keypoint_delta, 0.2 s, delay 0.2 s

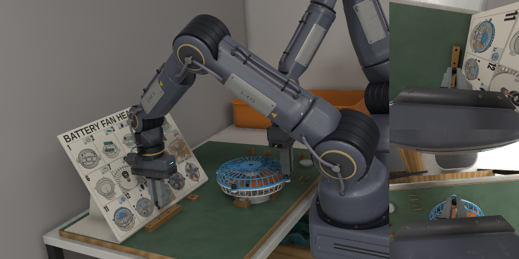R 193 479 1235, 0 100 0, -53 0 -85, 11. L -150 509 1182, 0 100 0, -86 0 51, 11. Base. Camera 590, -3 27 96, 99 11 0

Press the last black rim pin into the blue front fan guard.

R500500500494500491506500510 L561467563506501483492501515 B500500500
